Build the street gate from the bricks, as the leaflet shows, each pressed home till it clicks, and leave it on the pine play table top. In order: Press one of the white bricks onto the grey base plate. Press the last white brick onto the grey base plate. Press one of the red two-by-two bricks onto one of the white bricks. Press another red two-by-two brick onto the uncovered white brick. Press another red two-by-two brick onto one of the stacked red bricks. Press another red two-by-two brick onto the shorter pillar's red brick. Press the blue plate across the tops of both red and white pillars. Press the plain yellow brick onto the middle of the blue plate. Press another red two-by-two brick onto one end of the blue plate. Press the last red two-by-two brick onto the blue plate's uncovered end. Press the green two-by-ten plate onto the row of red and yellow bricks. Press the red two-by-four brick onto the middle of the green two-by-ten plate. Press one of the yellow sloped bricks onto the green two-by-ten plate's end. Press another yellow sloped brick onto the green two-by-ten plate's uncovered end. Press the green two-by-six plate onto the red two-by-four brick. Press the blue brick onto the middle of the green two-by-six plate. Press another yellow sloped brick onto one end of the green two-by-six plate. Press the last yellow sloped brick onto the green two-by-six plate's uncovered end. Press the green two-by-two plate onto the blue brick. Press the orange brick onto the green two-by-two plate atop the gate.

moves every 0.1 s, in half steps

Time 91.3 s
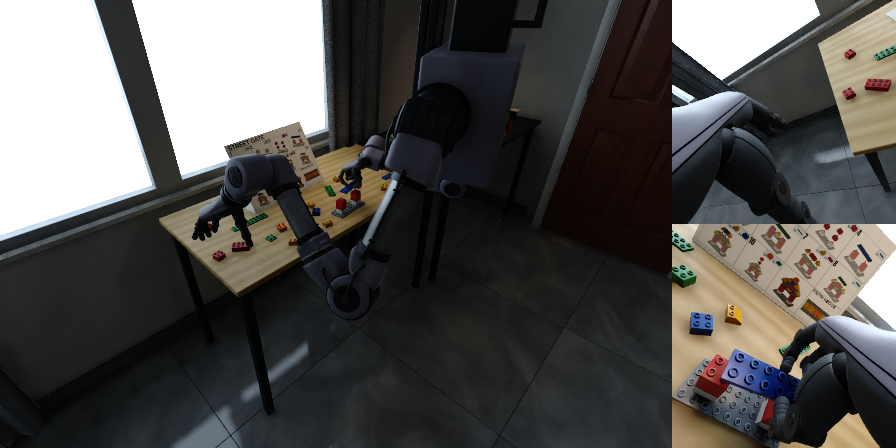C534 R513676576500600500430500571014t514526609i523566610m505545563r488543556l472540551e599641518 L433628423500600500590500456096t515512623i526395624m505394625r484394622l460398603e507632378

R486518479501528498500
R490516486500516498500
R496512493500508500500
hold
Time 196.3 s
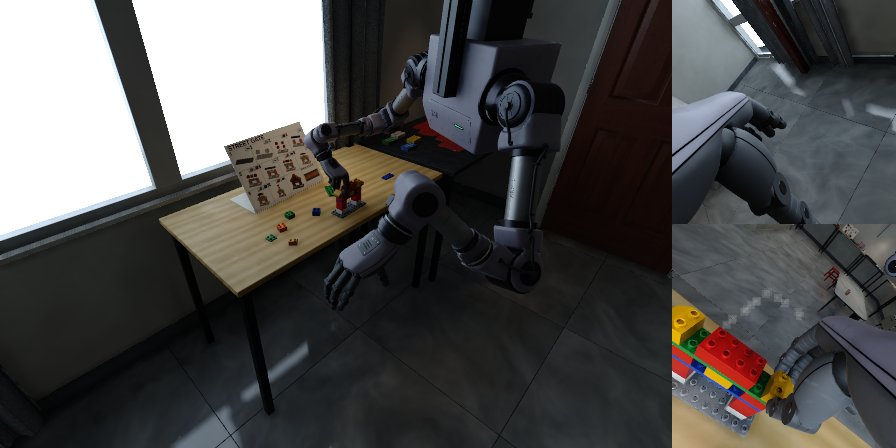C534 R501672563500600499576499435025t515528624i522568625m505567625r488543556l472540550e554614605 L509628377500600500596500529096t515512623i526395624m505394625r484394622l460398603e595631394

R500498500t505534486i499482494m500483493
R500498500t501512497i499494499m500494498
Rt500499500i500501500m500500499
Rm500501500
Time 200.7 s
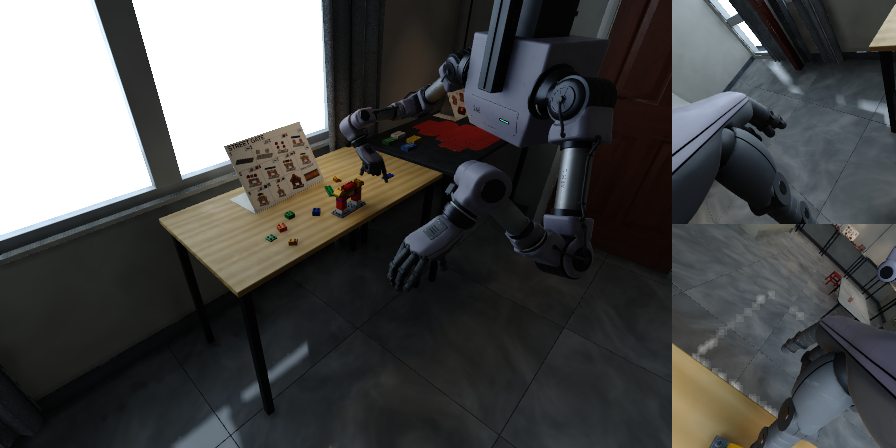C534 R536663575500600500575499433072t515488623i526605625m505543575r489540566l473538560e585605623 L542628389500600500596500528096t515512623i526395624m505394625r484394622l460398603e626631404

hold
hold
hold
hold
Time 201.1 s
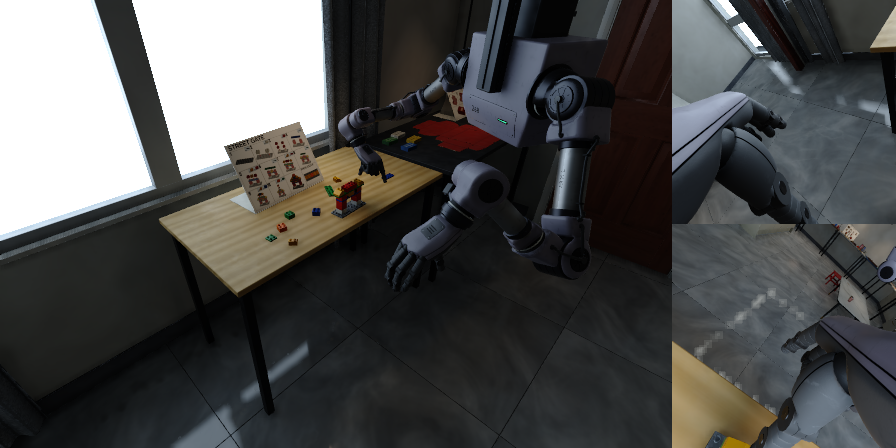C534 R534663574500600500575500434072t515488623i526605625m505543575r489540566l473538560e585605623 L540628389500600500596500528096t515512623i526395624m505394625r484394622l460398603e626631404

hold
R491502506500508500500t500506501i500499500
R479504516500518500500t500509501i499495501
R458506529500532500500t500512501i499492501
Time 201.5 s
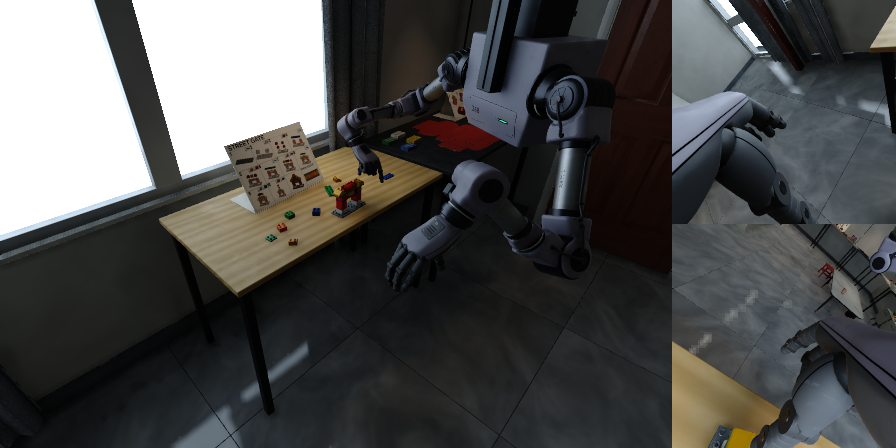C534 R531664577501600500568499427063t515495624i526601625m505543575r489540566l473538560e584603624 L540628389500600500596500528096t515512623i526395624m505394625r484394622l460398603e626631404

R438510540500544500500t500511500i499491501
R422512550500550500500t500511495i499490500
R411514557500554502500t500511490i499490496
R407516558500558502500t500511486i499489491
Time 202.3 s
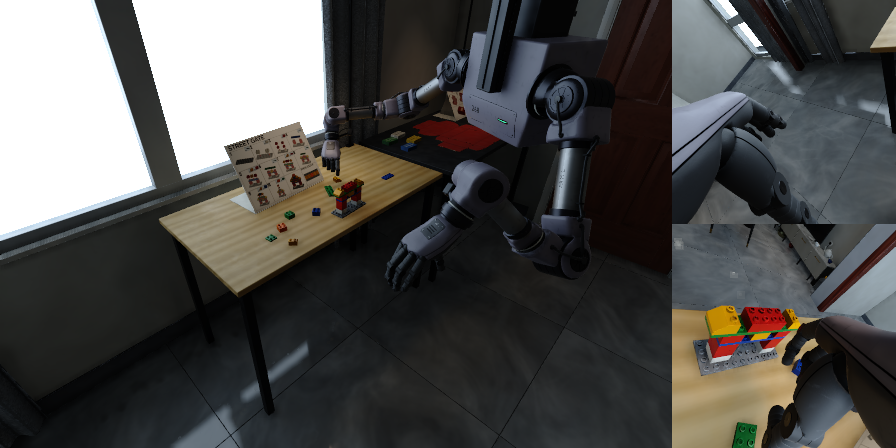C534 R495670600501600499490499400029t515517609i524578611m505543575r489540566l473538560e573604619 L540628389500600500596500528096t515512623i526395624m505394625r484394622l460398603e626631404

R438524549500568502500t501508498i500494498m500500498r500500499l500500499
R454524540502568501500t500501500i500498499m500500499r500500501l500499500
R469526534502570501500
R488526526502570501500m500500501r500500501
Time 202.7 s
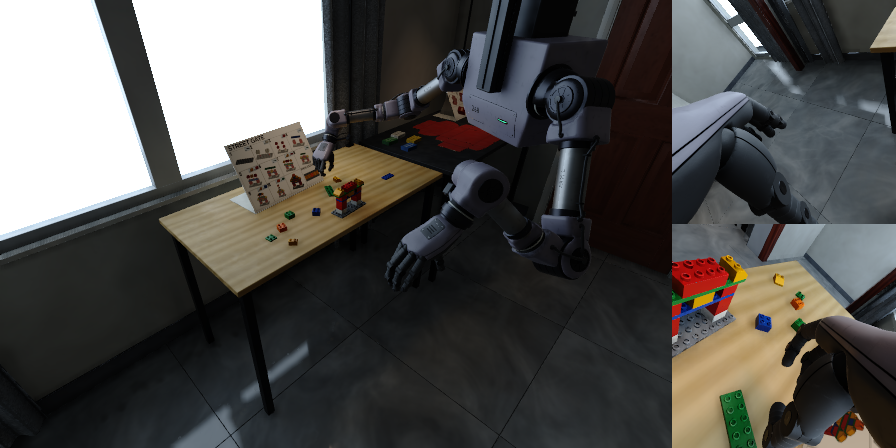C534 R487675608501600499442500418026t515518608i523575609m505543573r489540567l473537560e574605619 L540628389500600500596500528096t515512623i526395624m505394625r484394622l460398603e626631404

R501528520502570501500
R514532513502568501500l500501500
R521536509500568502500
R520538505501562504500
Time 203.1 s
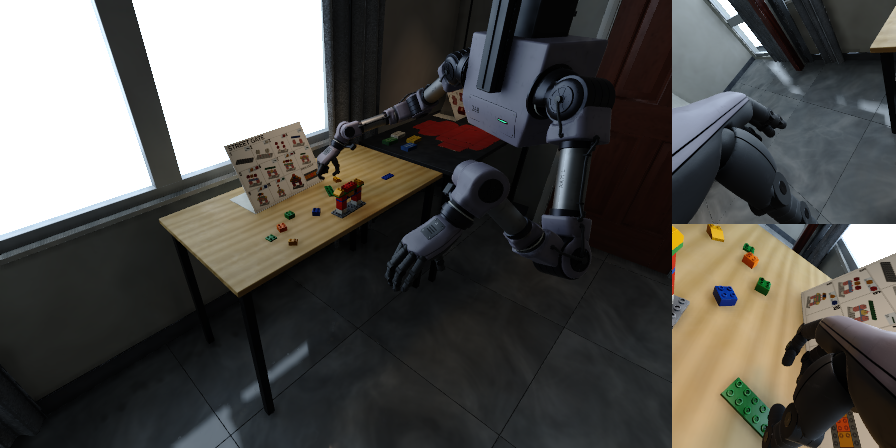C534 R489682612501600500410501457027t515518609i524576609m505543574r489540567l473538560e585605622 L540628389500600500596500528096t515512623i526395624m505394625r484394622l460398603e626631404

R516538504501558504500
R507538504500546502500
R501540506500536502500
R499534504500520502500
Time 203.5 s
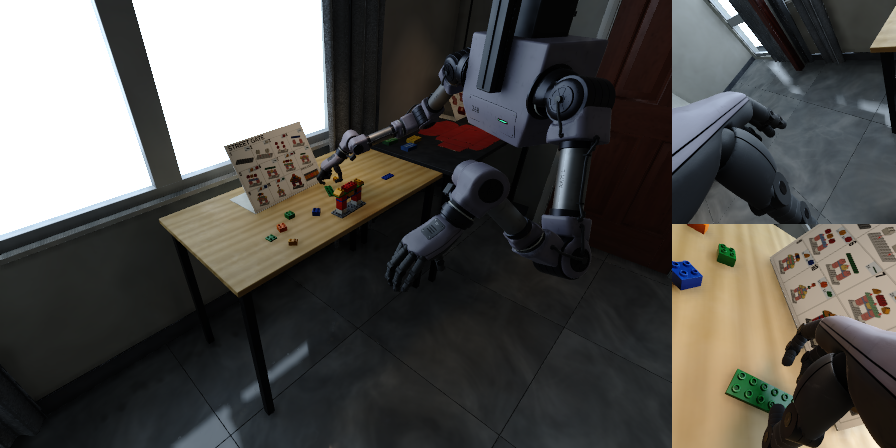C534 R491690613500600499401500487027t515517609i524576609m505543574r489540567l473538560e591614616 L540628389500600500596500528096t515512623i526395624m505394625r484394622l460398603e626631404

R498524500500510500500
R498514500502504500500
hold
hold
hold
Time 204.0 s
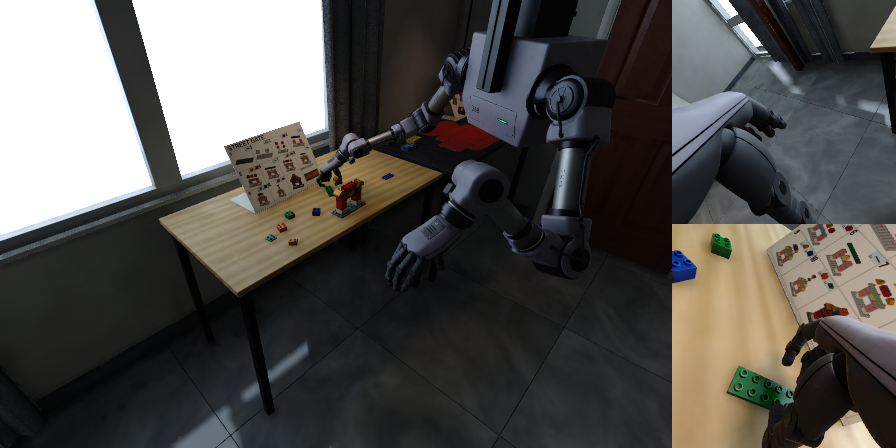C534 R490693613500600500401500490027t515517609i524576609m505543574r489540567l473538560e591617613 L540628389500600500596500528096t515512623i526395624m505394625r484394622l460398603e626631404

R502512500
R502522500
R500530498
R500532500
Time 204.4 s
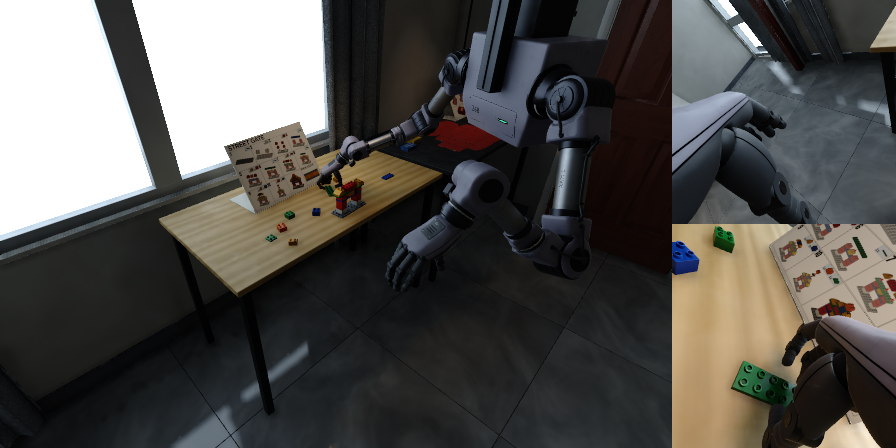C534 R491697613500600500401500490027t515517609i524576609m505543574r489540567l473538560e590620610 L540628389500600500596500528096t515512623i526395624m505394625r484394622l460398603e626631404

R500526500
R500518500t500503500i500498500
Rt500506500i499495500
hold
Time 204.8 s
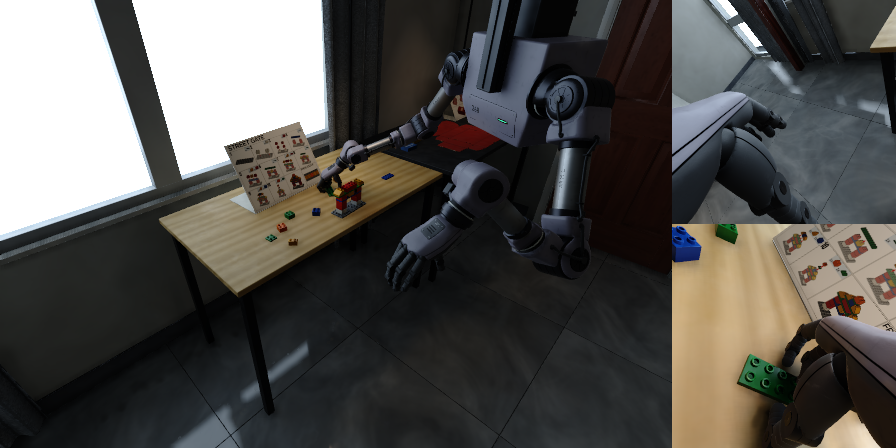C534 R490701613500600500401500489024t515519608i523574609m505543574r489540567l473538560e589622608 L540628389500600500596500528096t515512623i526395624m505394625r484394622l460398603e626631404

Ri499495500
Ri499495500
Rt500502500
Ri500496500
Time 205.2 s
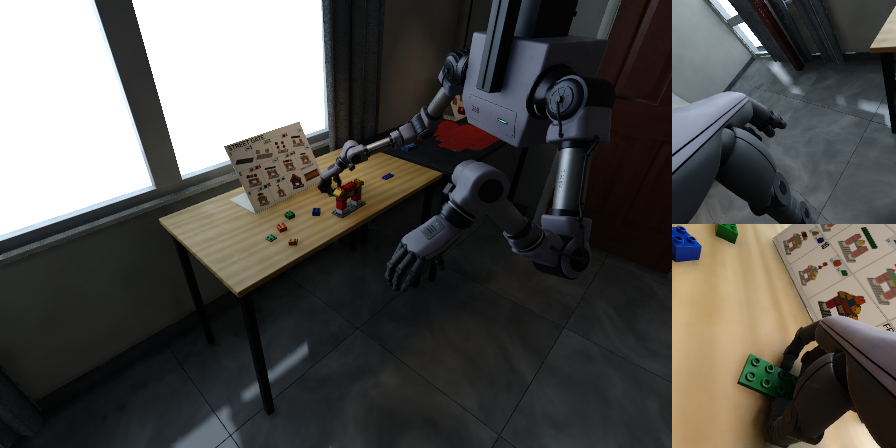C534 R490701613500600500401500489017t515523608i523567609m505543574r489540567l473538560e589622608 L540628389500600500596500528096t515512623i526395624m505394625r484394622l460398603e626631404

Rt500503500i500498500
Rt501507498i500492497m500500499r500500498l500500499
Rt502517494i499483492m500500497r500500497l500500497
Rt503525489i498477486r500500497
R502494501m500500497r500500497
R502486501t503526488i498476485m500500497r500500497l500500498
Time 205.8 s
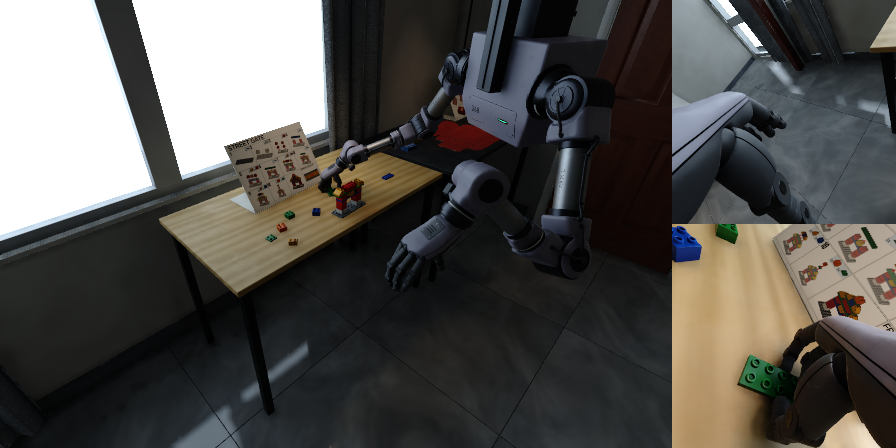C534 R491700613500600500401500490014t515525608i523566609m505543571r489540563l473538557e590622608 L540628389500600500596500528096t515512623i526395624m505394625r484394622l460398603e626631404

R500478500500502500500t504526487m500500497r500500497l500500498
R501468496500504500500m500500497r500500497l500500498
R508452484500512500500t505526487m500500497r500500497l500500498
R517436469500522500500
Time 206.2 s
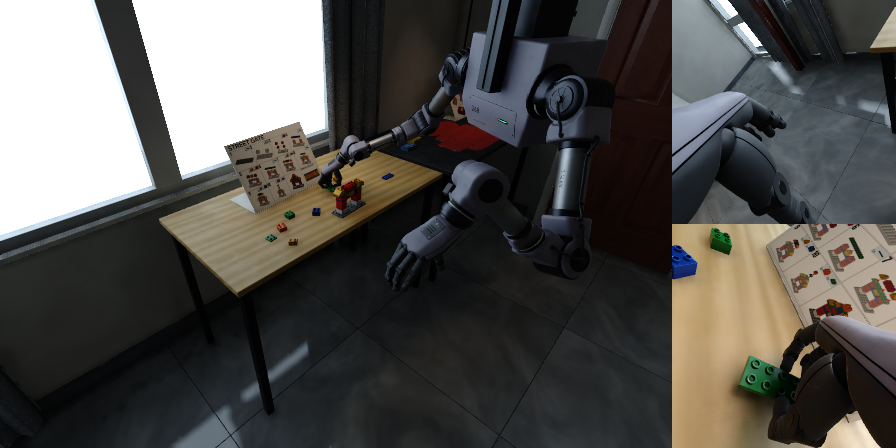C534 R491693612500600500400500494014t514526609i523566609m505544567r489540559l473538554e593619612 L540628389500600500596500528096t515512623i526395624m505394625r484394622l460398603e626631404

R526428448500536500500i498475484m500500497r500501498l500501498
R531426436500546500500
R535428427498550500500
R537432425498554500500t506526486m500501498r500501499l500501498
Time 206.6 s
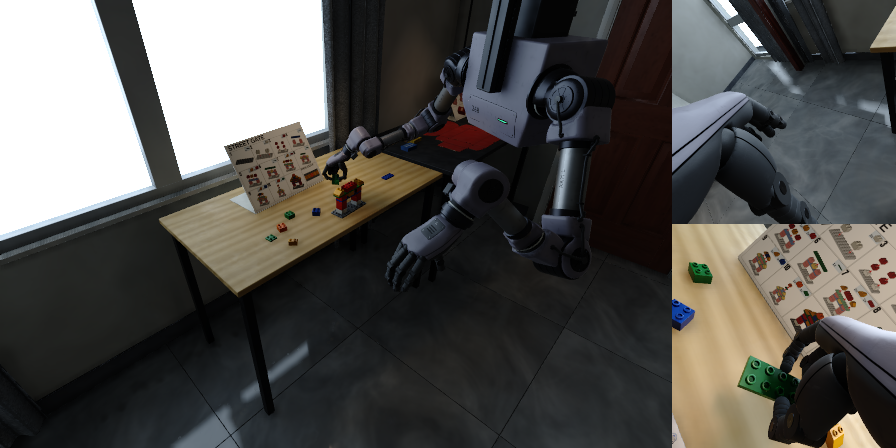C534 R498677599500600500403500525014t513526609i523565609m505544565r488541557l473539553e601618614 L540628389500600500596500528096t515512623i526395624m505394625r484394622l460398603e626631404

R539438424500556500500
R539444424500556498500
R535456427500552498500r500501499l500501500
R531470434500546498500
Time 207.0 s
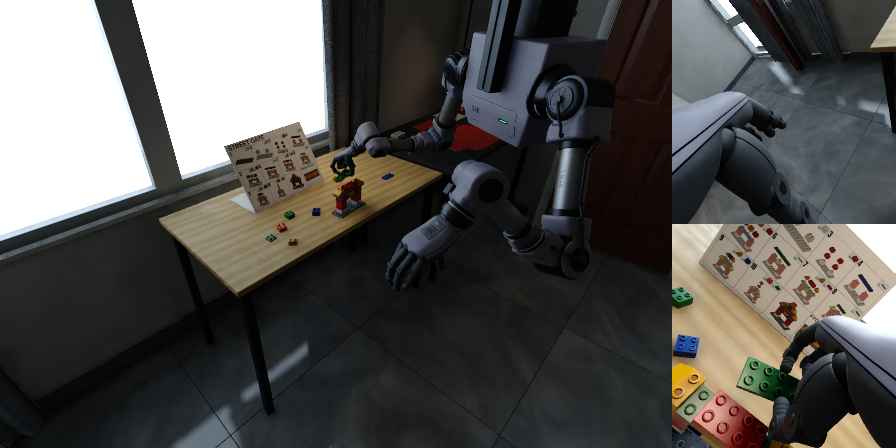C534 R506665584499600500421499561014t514526610i523565609m505545563r488542557l472540551e604633592 L540628389500600500596500528096t515512623i526395624m505394625r484394622l460398603e626632404

R527486444501538498500
R522500455501530498500
R514512472500518498500
R505516488500508498500t506527484i498477485
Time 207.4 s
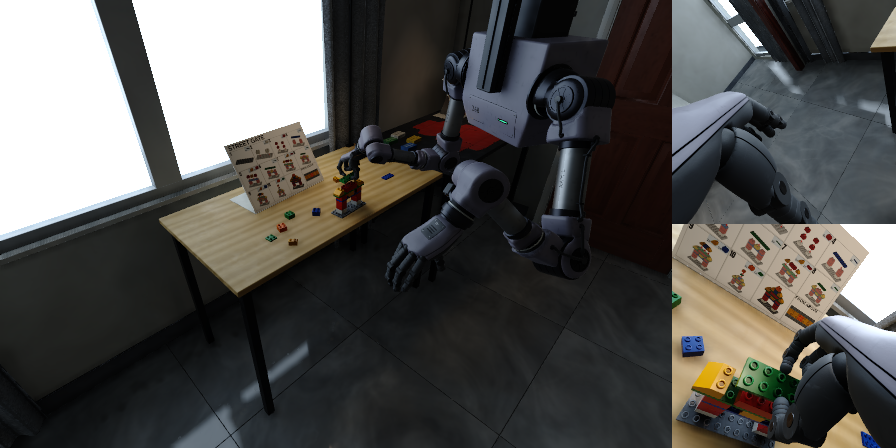C534 R511664574499600500437499577014t514525610i522564609m505545563r488543556l472540551e604641570 L540628389500600500596500528096t515512623i526395624m505394625r484394622l460398603e626632404

R501512498
hold
hold
hold
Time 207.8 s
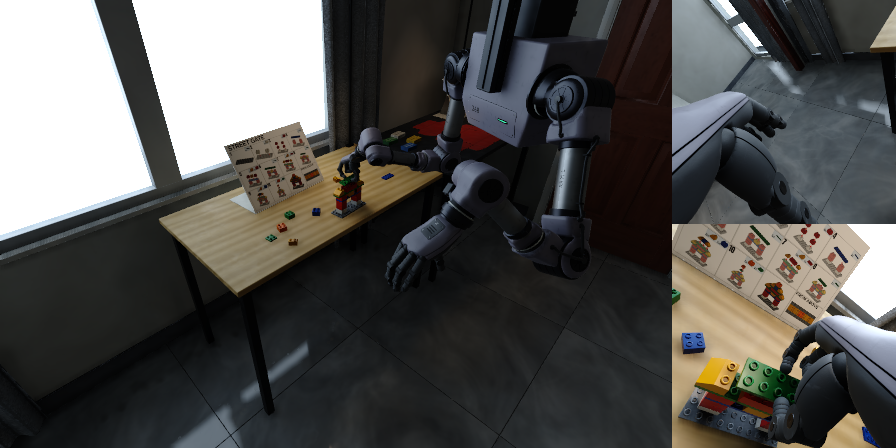C534 R511666574500600500437500578014t513525610i522564609m505545563r488543556l472540551e604641569 L540628389500600500596500528096t515512623i526395624m505394625r484394622l460398603e626631404

R498502500493500498500
R497504503489502497500
R497508505489502497500
R499512502491502496500
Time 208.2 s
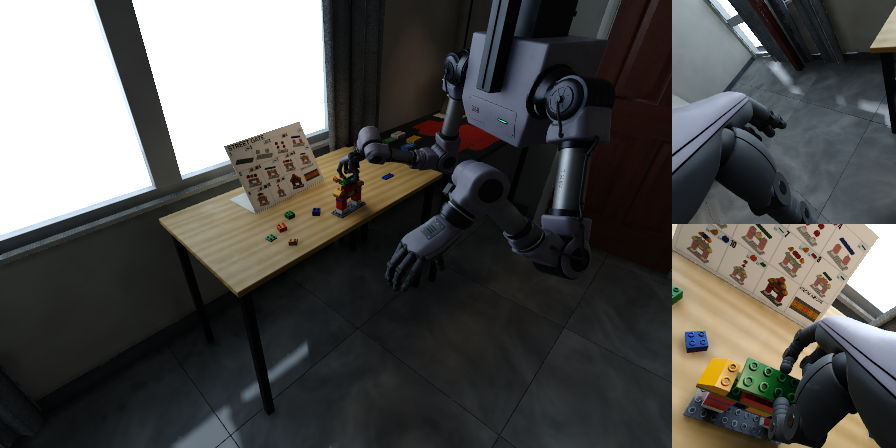C534 R511667574502600494438506578014t513525610i522564609m505545563r488543556l472540551e603640573 L540628389500600500596500528096t515512623i526395624m505394625r484394622l460398603e626631404

R500512500
R500508498498500500500
R500506500
R500508500
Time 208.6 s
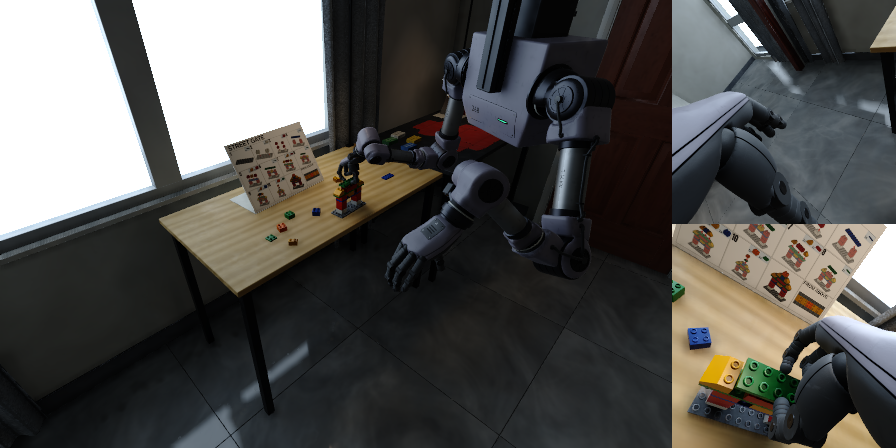C534 R511669574502600491439508579014t513525610i522564609m505545563r488543556l472540551e603640574 L540628389500600500596500528096t515512623i526395624m505394625r484394622l460398603e626631404

Rt507527483i498477486
R500506500
R500506500
R500506500
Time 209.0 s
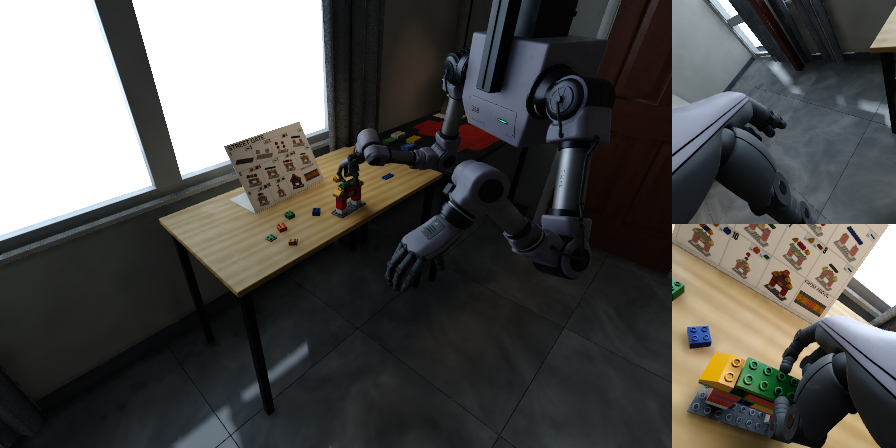C534 R511670574502600492439508579014t514526610i523565610m505545563r488543556l472540551e603640574 L540628389500600500596500528096t515512623i526395624m505394625r484394622l460398603e626631404

R502508500
R504510501
hold
hold
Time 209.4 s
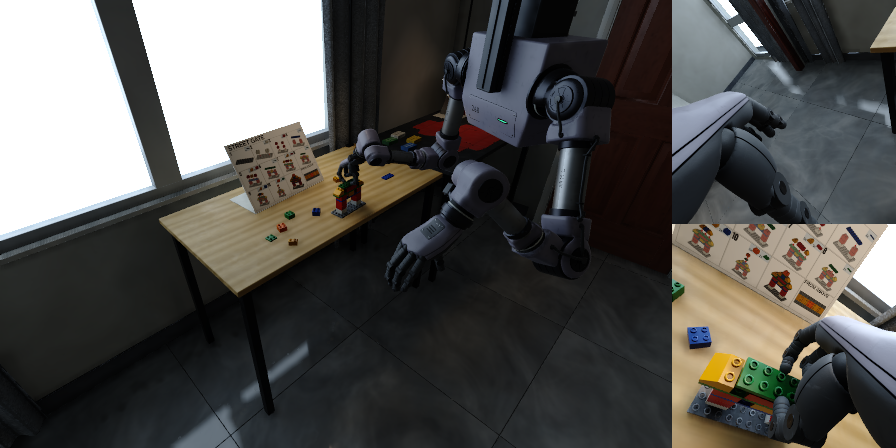C534 R511670574502600492439508579014t514526610i523565610m505545563r488543556l472540551e604640574 L540628389500600500596500528096t515512623i526395624m505394625r484394622l460398603e626631404

R502506500
R500502500
R500498500
R500494500
R500492500
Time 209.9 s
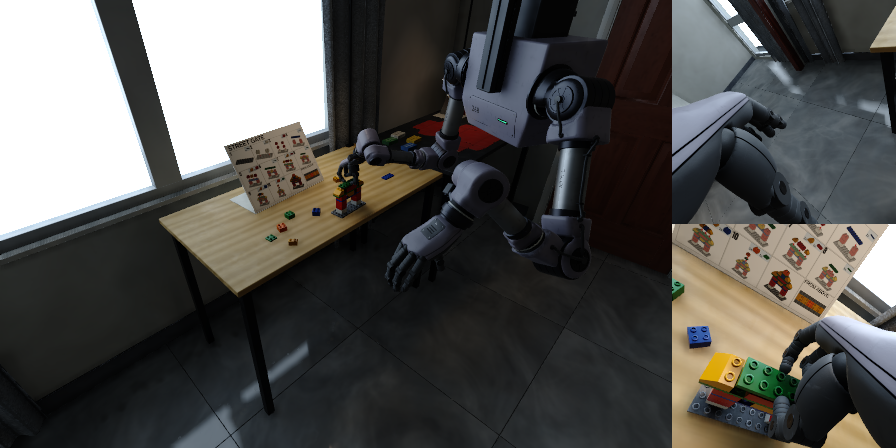C534 R511670574502600492439508579014t514526609i523566611m505545563r488543556l472540551e603640574 L540628389500600500596500528096t515512623i526395624m505394625r484394622l460398603e626632404

Rt507526484i498475483
R500496500
R500498500
hold
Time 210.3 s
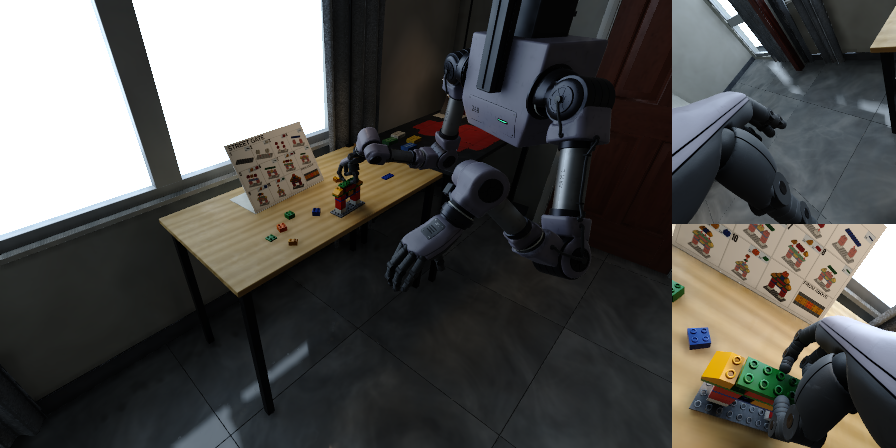C534 R511669574502600491439508579014t514527609i523566611m505545563r488543556l472540551e603640574 L540628389500600500596500528096t515512623i526395624m505394625r484394622l460398603e626631404

hold
R499500502504498507500
R497498503510496514500
R499500502507498511500
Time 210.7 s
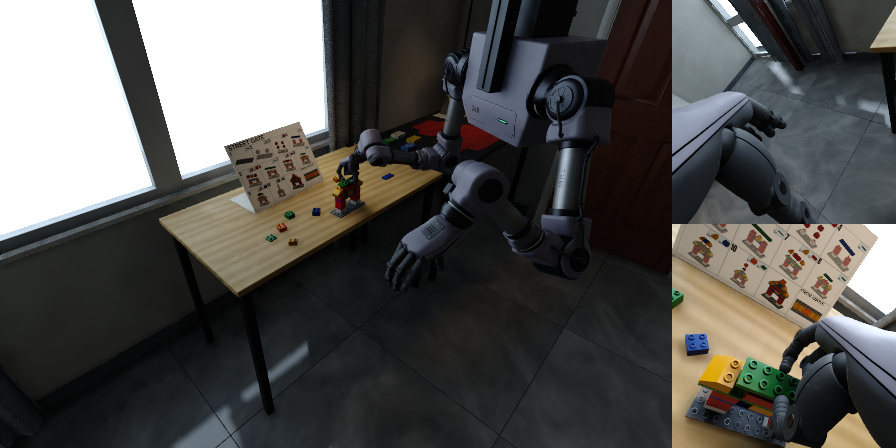C534 R510669575496600495437501578014t514527609i523566611m505545563r488543556l472540551e605640573 L540628389500600500596500528096t515512623i526395624m505394625r484394622l460398603e626631404

R500504500
R499504502
hold
R500504500
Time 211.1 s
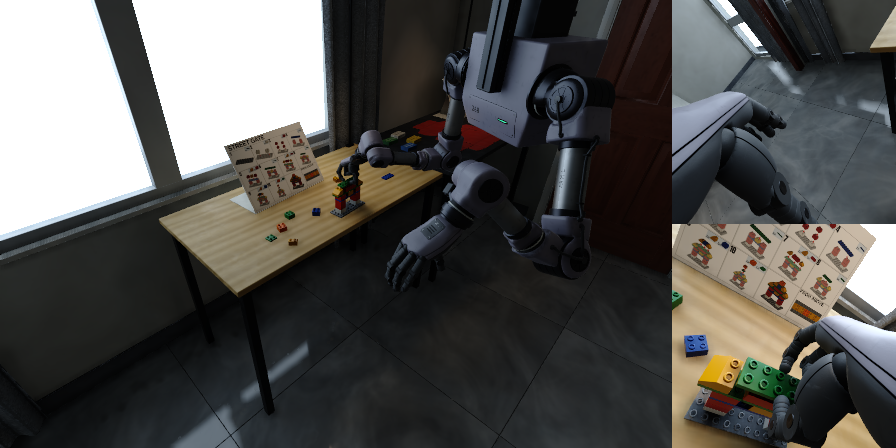C534 R510669575496600496437501578014t514527609i523566611m505545563r488543556l472540551e606640573 L540628389500600500596500528096t515512623i526395624m505394625r484394622l460398603e626631404

hold
R500504500
R500506500
R502508500
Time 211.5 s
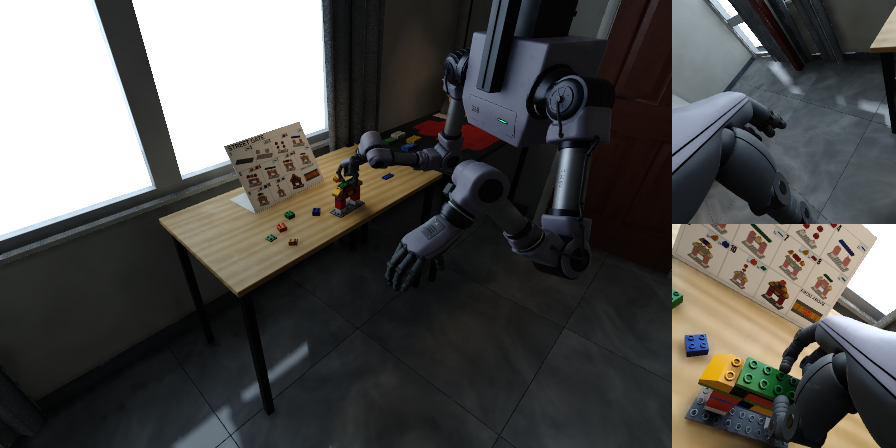C534 R510670575495600496437500578014t514527609i523566611m505545563r488543556l472540551e607640573 L540628389500600500596500528096t515512623i526395624m505394625r484394622l460398603e626631404

R504510499
hold
R504510499t507525485
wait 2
R502504500
R502500500t506520490i499479488
Rt502507497i499492497
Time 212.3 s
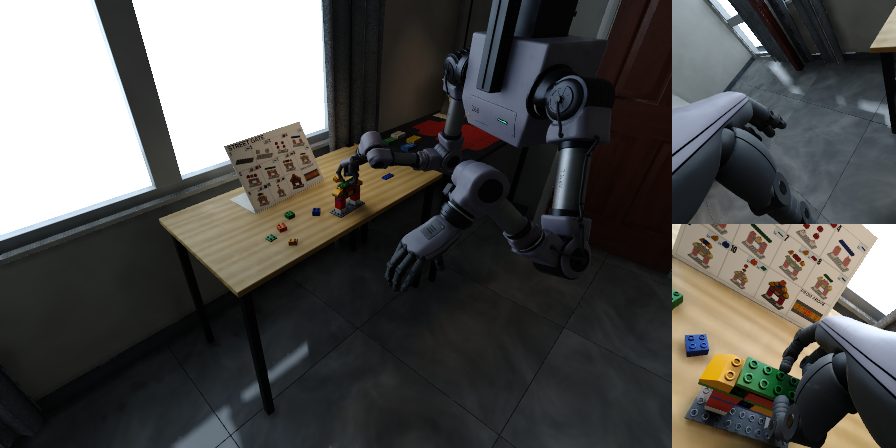C534 R510670575495600496437500578014t515527609i523566611m505545563r488543556l472540551e607640573 L540628389500600500596500528096t515512623i526395624m505394625r484394622l460398603e626632404

R500500500t500499500i500501500
hold
Rt500499500i500502500
Rt500499500i500502500
Rt500496500i500503500
Rt500493500i500506500m500499503r500499503l500499502
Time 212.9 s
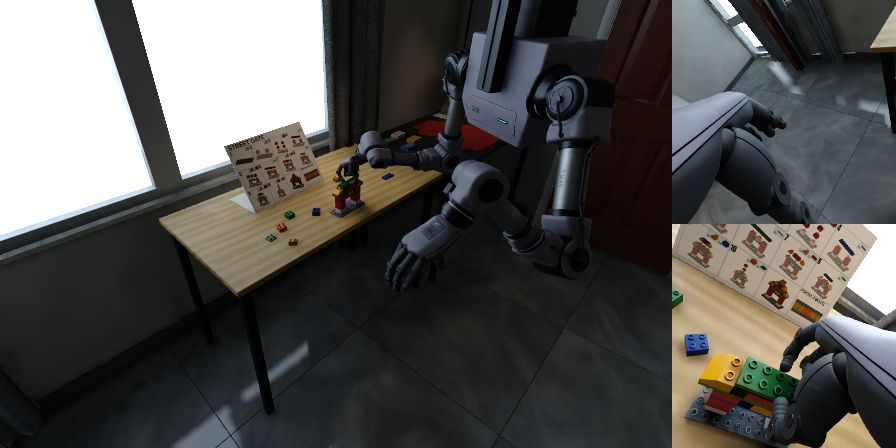C534 R510670575496600496437501578017t515524609i523568611m505545563r488543556l472540551e607640573 L540628389500600500596500528096t515512623i526395624m505394625r484394622l460398603e626631404

Rt501493500i501507499m500500506r500499505l500499504
Rt501496499m500500506r500499505l500499504
Ri500502499m500500506r500499506l500499505
Rm500499505r500499505l500499504
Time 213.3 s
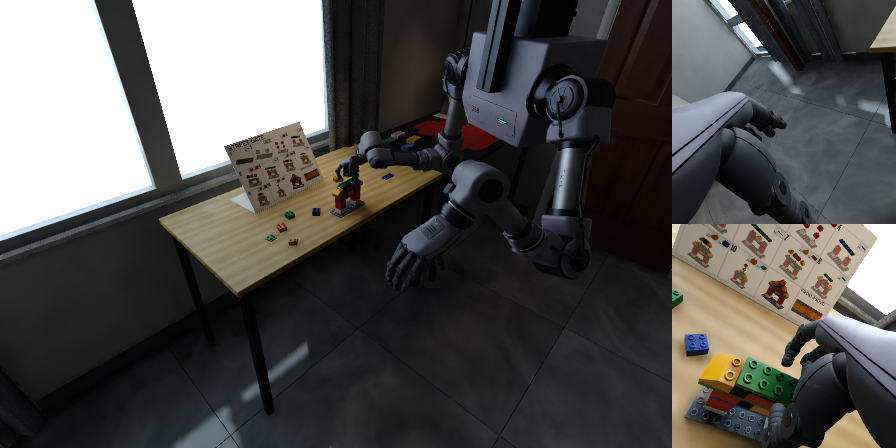C534 R510670575496600496437501578027t515518608i523575610m505544570r489541562l473539556e607640573 L540628389500600500596500528096t515512623i526395624m505394625r484394622l460398603e626631404

R500498500m500499504r500499504l500499503
R502486500504500501500m500500503l500499502
R502472500511500503500
R504470499518500508500
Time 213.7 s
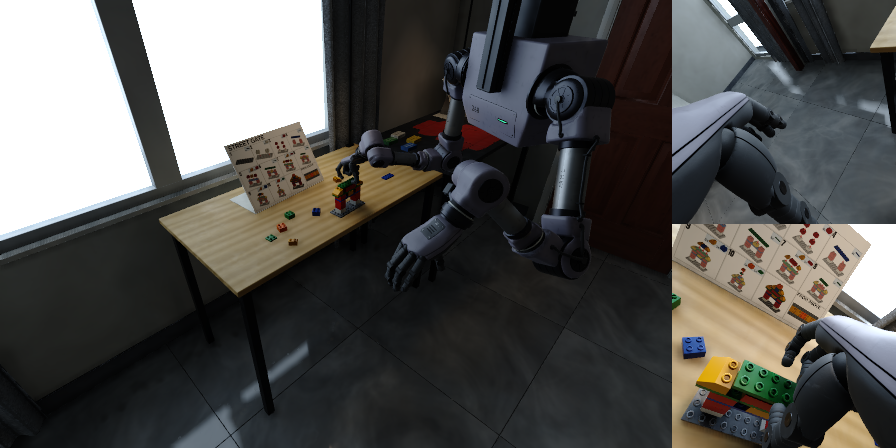C534 R510667575494600499437497578026t515518608i523575610m505543574r489540566l473538559e607641571 L540628389500600500596500528096t515512623i526395624m505394625r484394622l460398603e626631404

R508474500525500510500
R508482500523502511500
R506490499516500508500
R502496500509500504500
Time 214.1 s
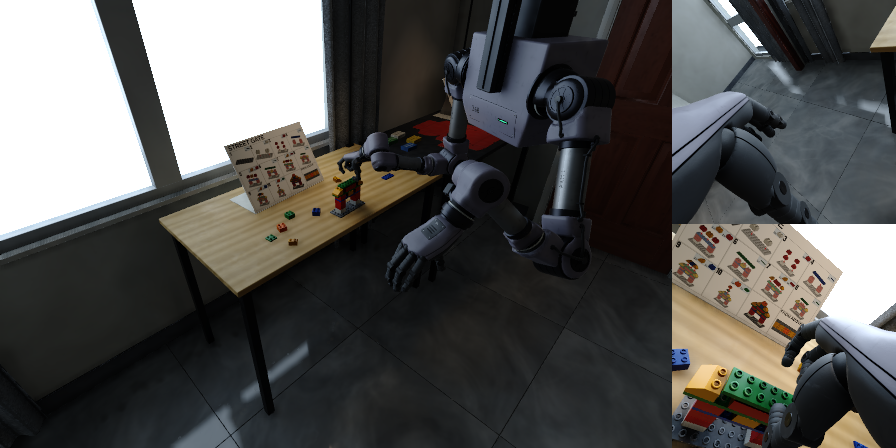C534 R511663575487598515438481576026t515518608i523575610m505544574r489540566l473538559e611642563 L540628389500600500596500528096t515512623i526395624m505394625r484394622l460398603e626631404

hold
hold
hold
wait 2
Rt513507504i501507502m500500505r500500502
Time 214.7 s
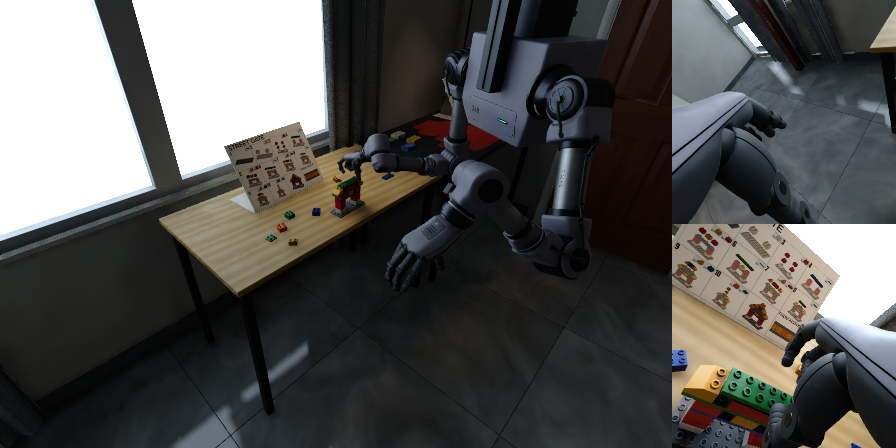C534 R511663576487598516438479576026t516518608i523575610m505544574r489540566l473538559e611642562 L540628389500600500596500528096t515512623i526395624m505394625r484394622l460398603e626631404

Rt537527502i502528508m500511532r500499516l500499506
Rt549549490i505553498m500554551r499525547l499507528
Rt537564473i506559484m500598530r494576547l492543544
R500498500t505564463i504539481m500598495r492598519l484579524
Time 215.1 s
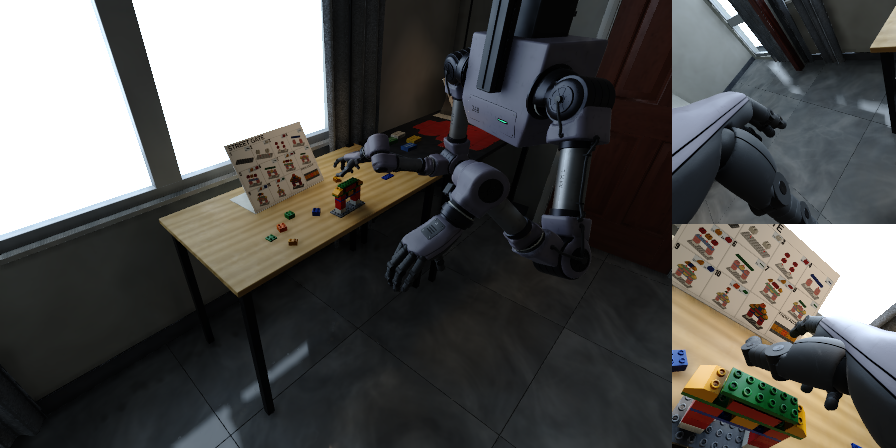C534 R511663576487598516438479576037t571573595i529634606m505615626r486584621l470558600e611642562 L540628389500600500596500528096t515512623i526395624m505394625r484394622l460398603e626631404

Ri502514490r492582485l484577497
Rt489517489i500504496m500512492r497531485l492539487
Rt496500502i499491509m500493505r499506494l498509494
Rt497485510i496463525m500453521r503475515l502493505
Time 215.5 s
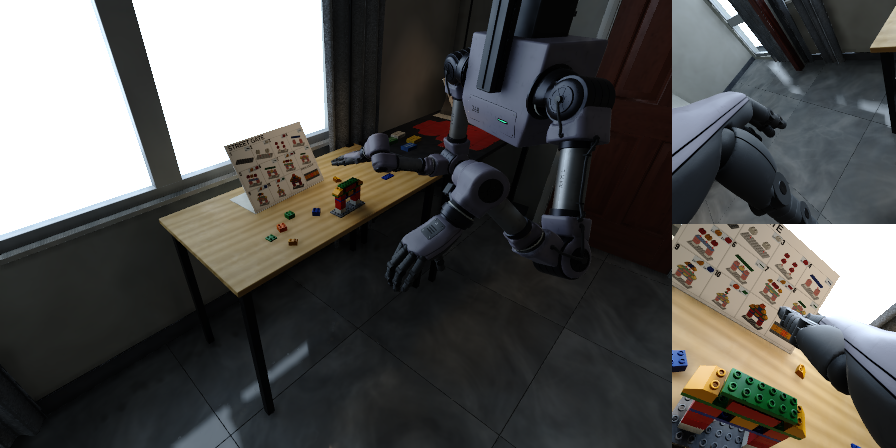C534 R511662576487598516438479576025t559600578i530637604m505643612r481637604l457616592e611642562 L540628389500600500596500528096t515512623i526395624m505394625r484394622l460398603e626631404

Rt489472513i493430529m500412500r506432512l508465513
Rt476460508i492420516m500411468r508407478l515430495
Rt468457497m500442452r506428453l514431465
Rt473468493i498473496r502469452l508458459
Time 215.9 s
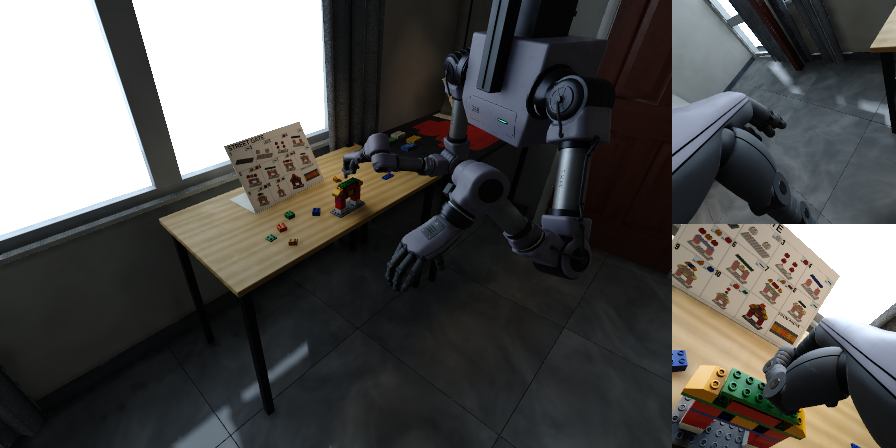C534 R511662576487598516438479576000t533557587i521551626m505545584r489541581l473541578e611642562 L540628389500600500596500528096t515512623i526395624m505394625r484394622l460398603e626631404

Rt485482496m500496488
Rt493495494i500501500m500499494r500500492
R500502500t493499495i500502501m500500496r500500497l500500495
R500512500
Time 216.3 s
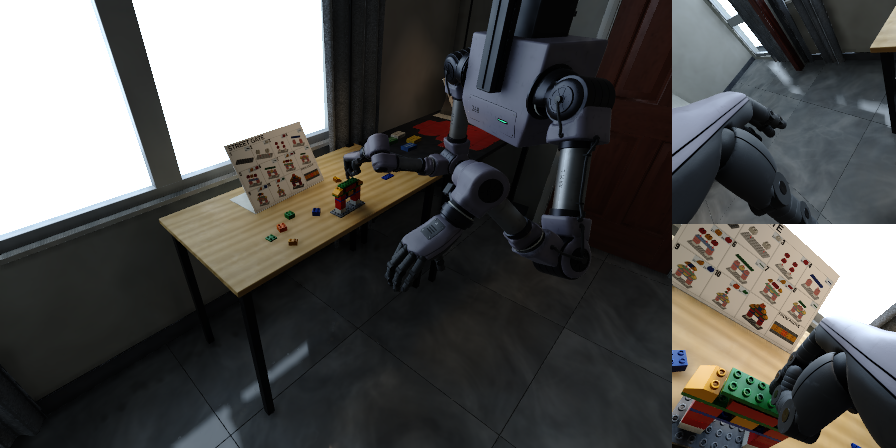C534 R511663576487598516438479576000t522544583i520547625m505544575r489540567l473537561e611642562 L540628389500600500596500528096t515512623i526395624m505394625r484394622l460398603e626631404

R502520500t499500498i500501500
R502518500t499500499
R502514500
R502512500
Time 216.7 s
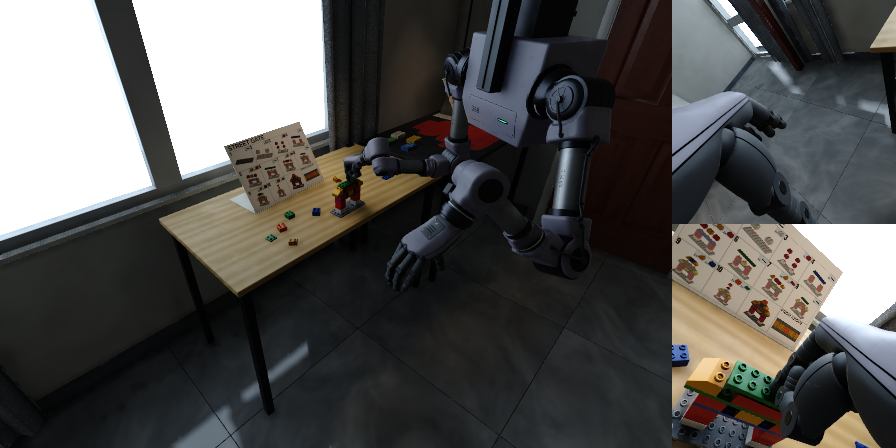C534 R511666576487598516439479576000t521544581i520545624m505544575r489540566l473537559e612642562 L540628389500600500596500528096t515512623i526395624m505394625r484394622l460398603e626631404

R504512499
R506518499i500501500
R508522498
R510528498
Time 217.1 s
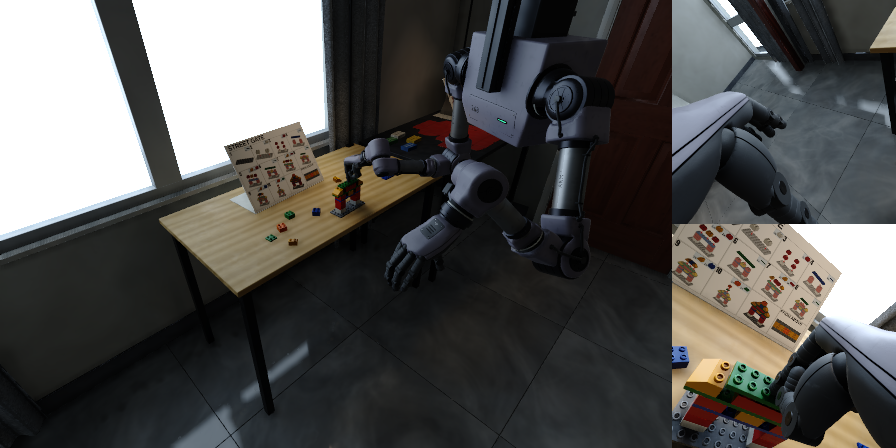C534 R511666576485598516439478576000t521543581i520545624m505544575r489540566l473537559e613641562 L540628389500600500596500528096t515512623i526395624m505394625r484394622l460398603e626631404

R512530497
R512528497
Ri500504502
Ri500502501
hold
R510526498i500504501
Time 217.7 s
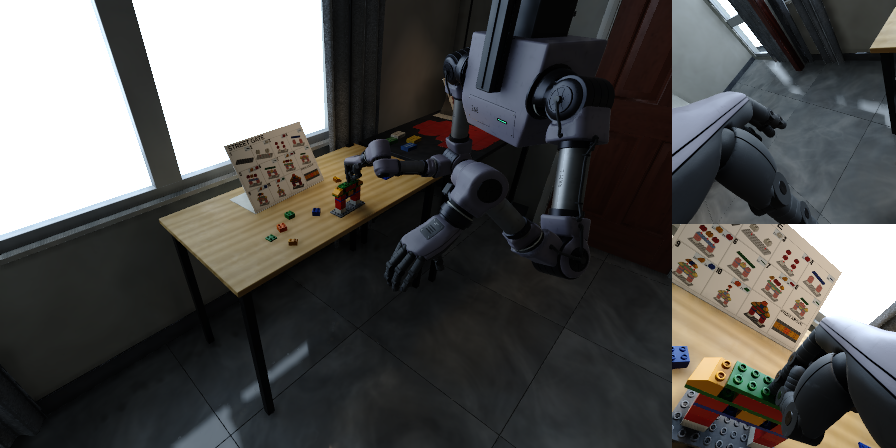C534 R512667576484597516439478576000t521544581i520545624m505544575r489540566l473537559e614641562 L540628389500600500596500528096t515512623i526395624m505394625r484394622l460398603e626631404

R508520498i500504501
R504514499i500505502
R502506500i500504501
R500502500
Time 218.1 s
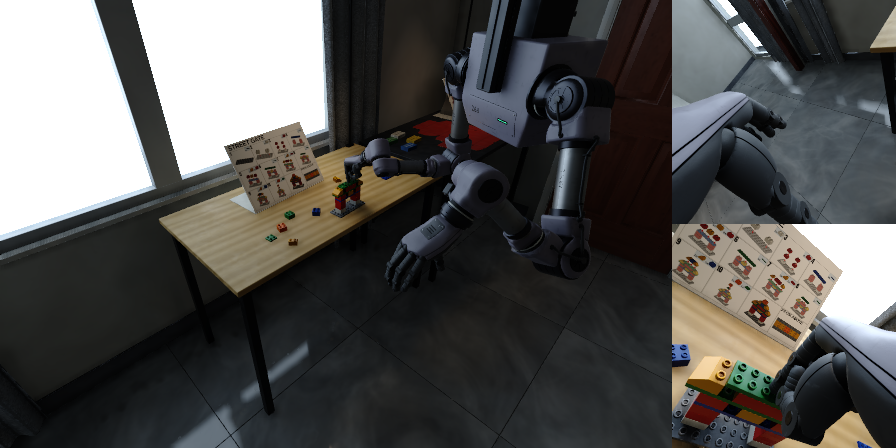C534 R512667575486598516439479576000t521544581i520546624m505544575r489540566l473537559e613641562 L540628389500600500596500528096t515512623i526395624m505394625r484394622l460398603e626632404

R498496500i500505501
R498490500500500498500i500506502
R498486500494500493500
R497486503487500489500i500503501
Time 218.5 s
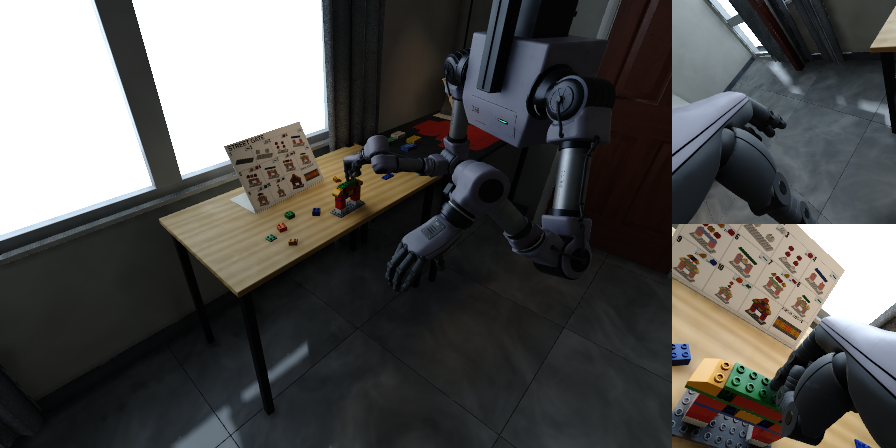C534 R512665575490599513438484577000t521544581i521551626m505544575r489540566l473537559e611642563 L540628389500600500596500528096t515512623i526395624m505394625r484394622l460398603e626631404

R495486505482500486500i500498499
R497486505482500486500i500497499
R499488502484500487500
R500492500491500490500
